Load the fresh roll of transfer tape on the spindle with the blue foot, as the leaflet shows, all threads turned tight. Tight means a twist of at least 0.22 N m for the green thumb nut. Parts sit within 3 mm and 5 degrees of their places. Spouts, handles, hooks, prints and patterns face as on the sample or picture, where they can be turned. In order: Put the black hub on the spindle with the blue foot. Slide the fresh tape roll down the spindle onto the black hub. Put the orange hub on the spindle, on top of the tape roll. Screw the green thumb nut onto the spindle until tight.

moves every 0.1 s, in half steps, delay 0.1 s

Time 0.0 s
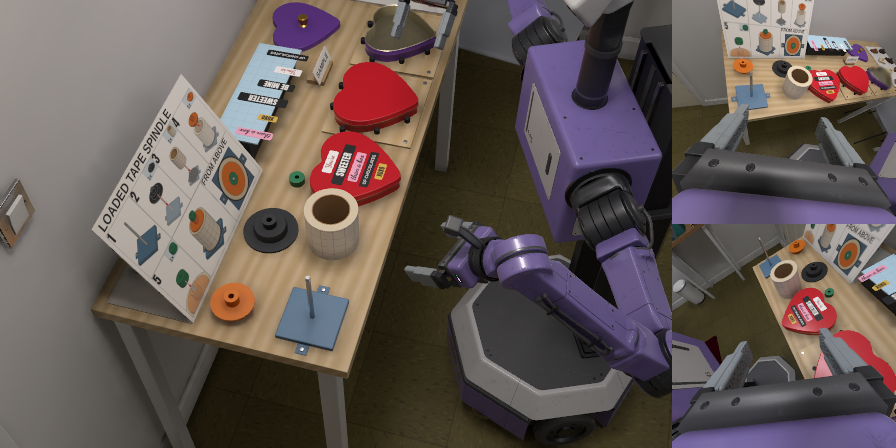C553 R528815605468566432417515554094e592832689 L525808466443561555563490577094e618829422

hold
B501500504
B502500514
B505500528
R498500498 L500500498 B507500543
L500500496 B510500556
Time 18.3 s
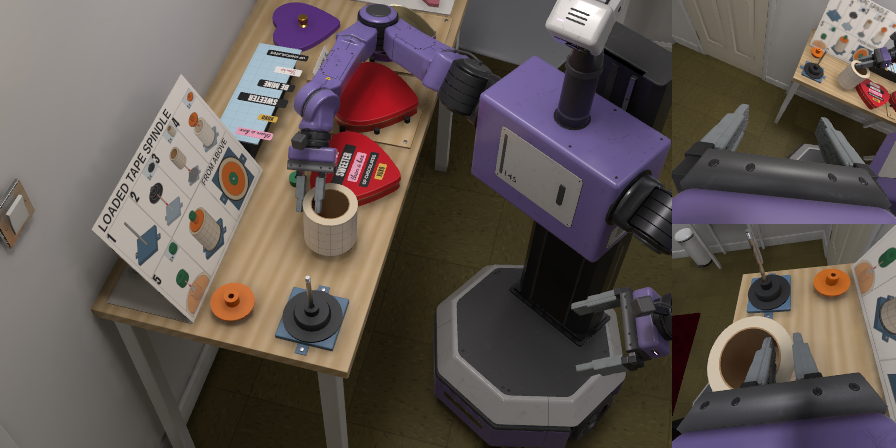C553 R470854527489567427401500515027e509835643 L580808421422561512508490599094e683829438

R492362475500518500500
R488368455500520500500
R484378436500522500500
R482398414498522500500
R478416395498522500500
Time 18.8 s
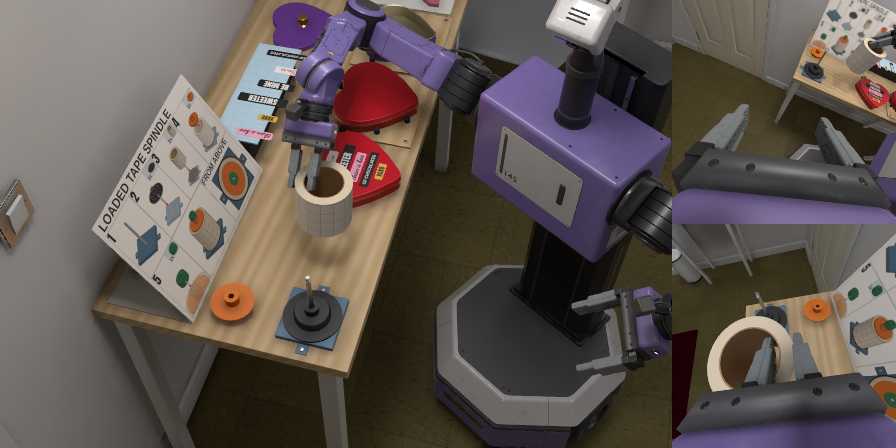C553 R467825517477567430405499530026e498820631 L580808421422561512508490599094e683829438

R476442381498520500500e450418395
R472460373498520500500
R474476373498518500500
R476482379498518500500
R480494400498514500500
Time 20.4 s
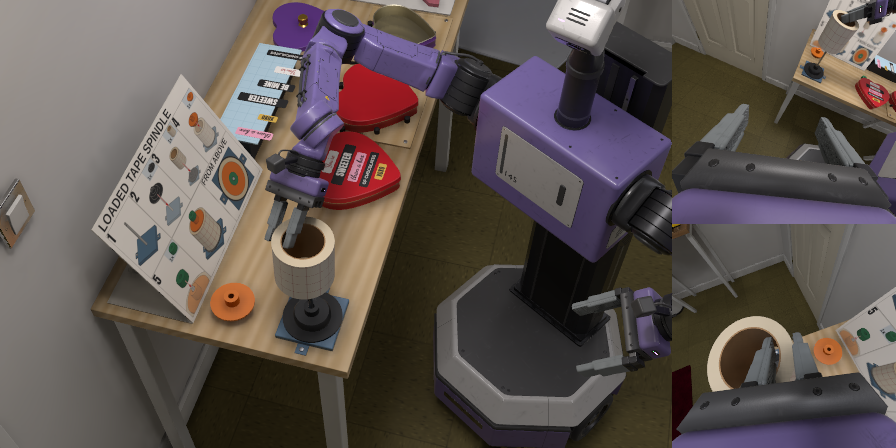C553 R460822481466568435412501547026e487803599 L580808421422561512508490599094e683829438

R502608504
R502610502
R502602502
R504588502
R504570502
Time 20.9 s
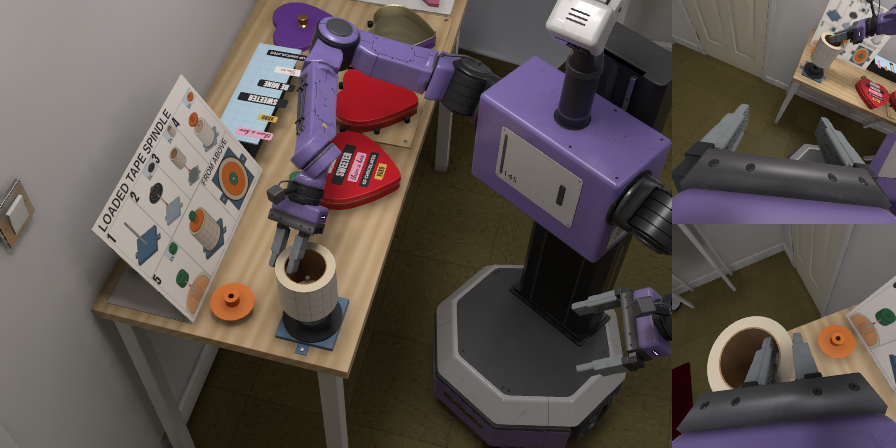C553 R460842481468569435412504547026e485809600 L580808421422561512508490599094e683829438

R504556502
R502544502
R502536502
R502528502
R502522500
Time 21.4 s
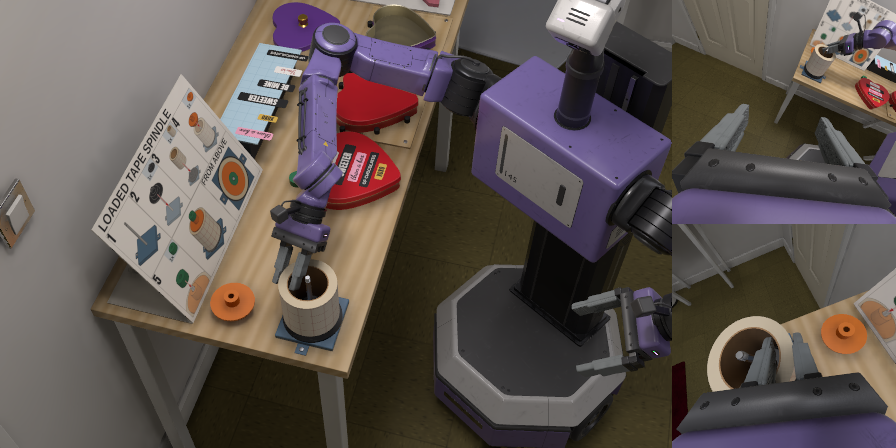C553 R460855481468569435412504547026e485813600 L580808421422561512508490599094e683829438

R502510500
hold
hold
hold
R500502500500500500510
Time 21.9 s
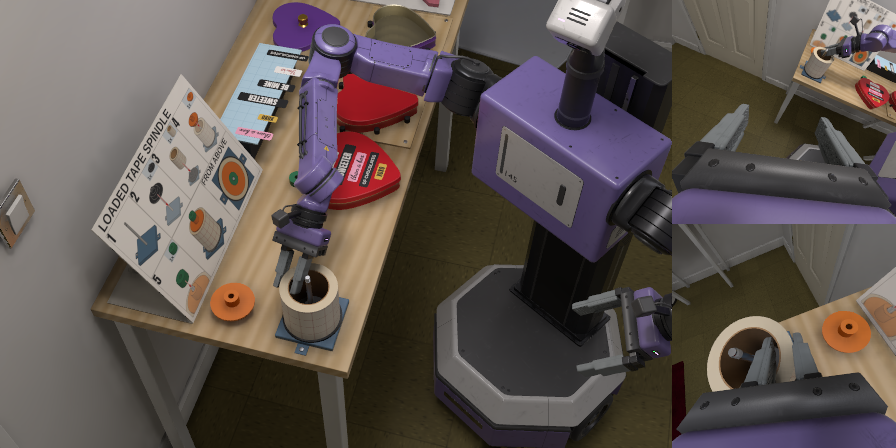C553 R460857481468569435412503547026e484814600 L580808421422561512508490599094e683829438

R500500500500500500508
hold
hold
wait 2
R502478502
R502452504
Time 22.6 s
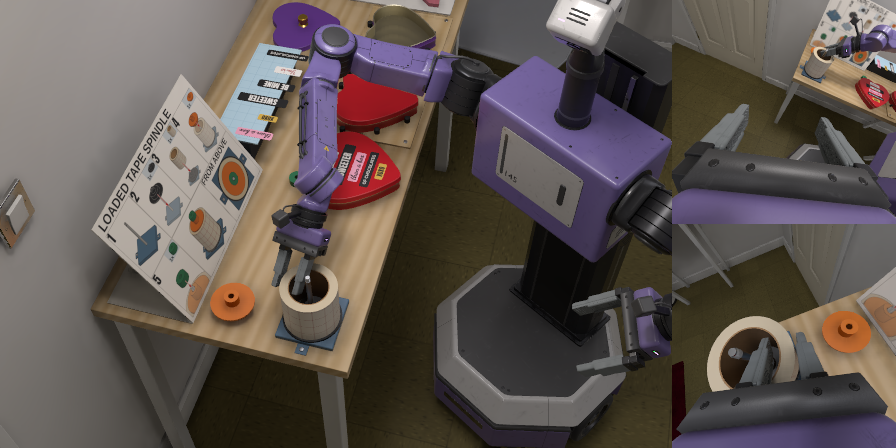C553 R460857481468569435412503547034e484814600 L580808421422561512508490599094e683829438

R495418506498502500500
R483402510498506502500
R448424517495516506500
R411466525493524509526e501504510
R384518531491530511500
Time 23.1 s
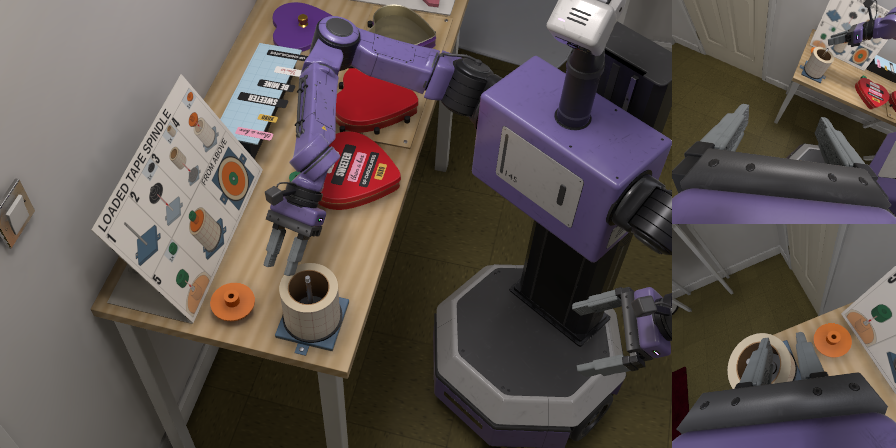C553 R454842484462567436415502553043e486810602 L581808421422561512508490599094e683829438

R380552530489532513500
R397580526491532513500
R422592520491530513500
R448592515491526511500
R471582509493520509500
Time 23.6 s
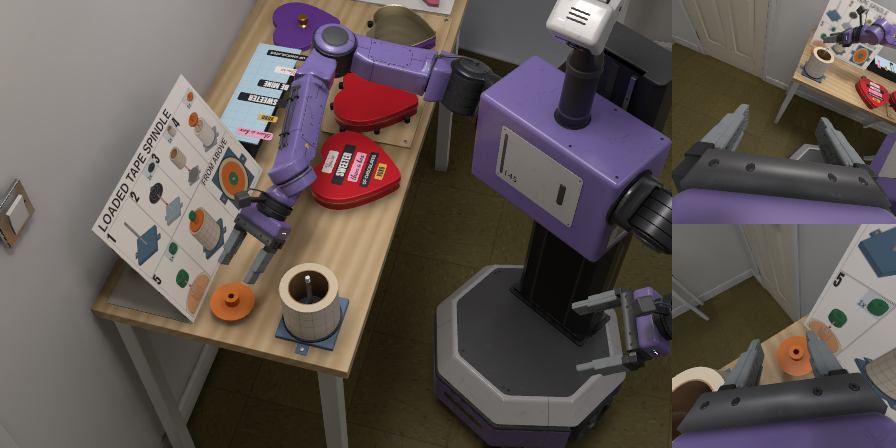C553 R433856489443559442429500570060e484817602 L580808421422561512508490599094e683829438

R487558505495514506500
R496534502
hold
hold
hold
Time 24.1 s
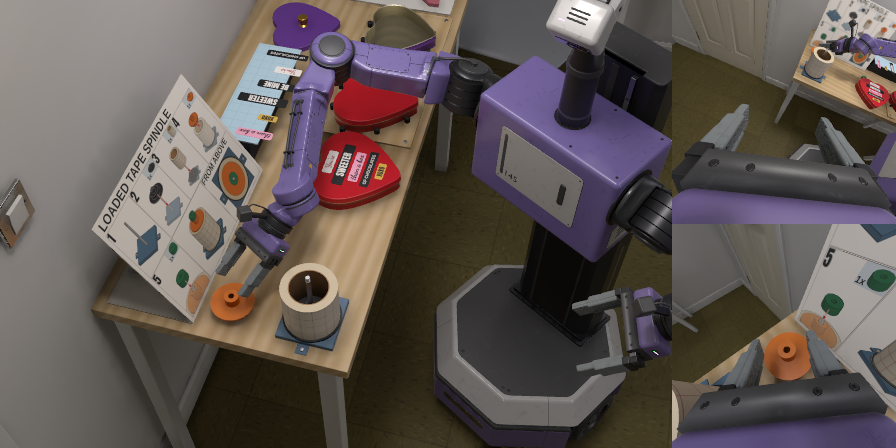C553 R432864489438556445433500574060e483819601 L580808421422561512508490599094e683829438

R494516495
R491530491
R485544488
R485546486
R487540489
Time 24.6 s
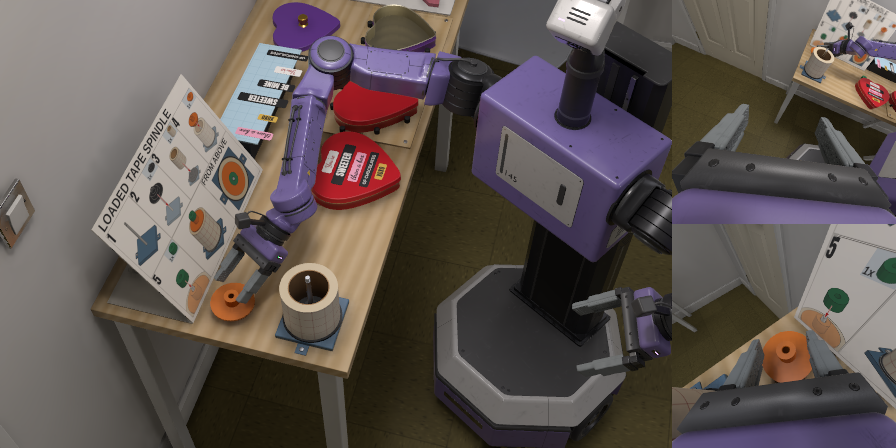C553 R430870488439556445433500574060e483821598 L580808421422561512508490599094e683829438

R491532491
hold
R498508498
hold
R500500500500500500460
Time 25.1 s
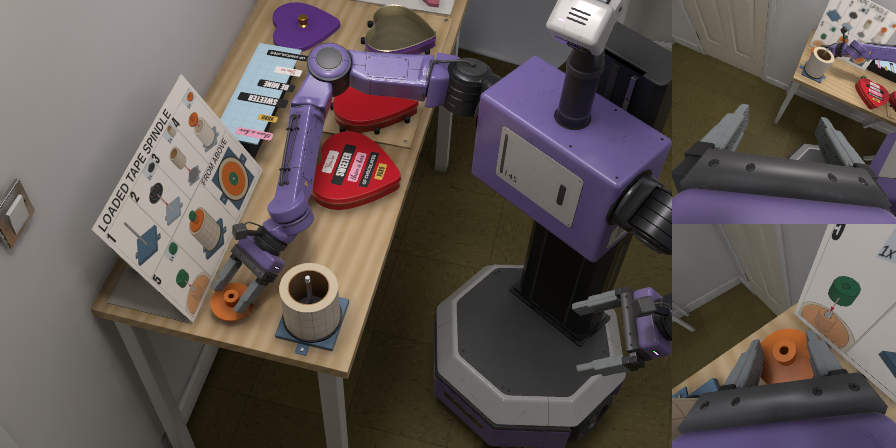C553 R428874487439556445433500574060e482823596 L580808421422561512508490599094e683829438

R500500500500500500460
R500500500500500500460
R500500500500500500471
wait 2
R500480500
R500458500
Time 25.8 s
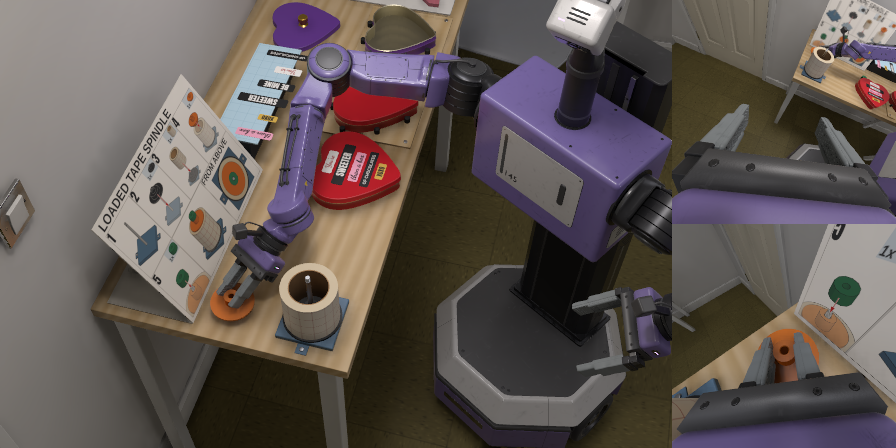C553 R429874487439556445433500574029e482823596 L580808421422561512508490599094e683829438

R502426500
R506404501500498500500
R514388497
R527382493500496500500
R545386488500494500500e507468507
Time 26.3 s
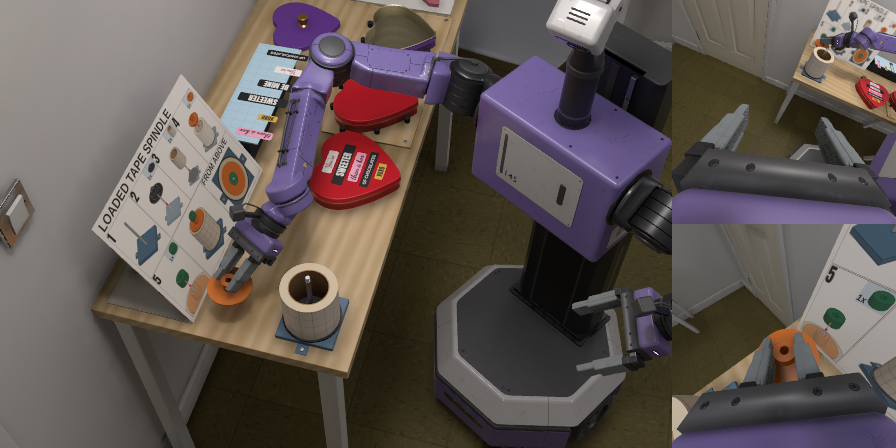C553 R430857486439556444432500574029e483817598 L580808421422561512508490599094e683829438

R562392484e509466509
R582406482500494500500
R595422477500494500500
R609440475500494500500
R613454473500494500500
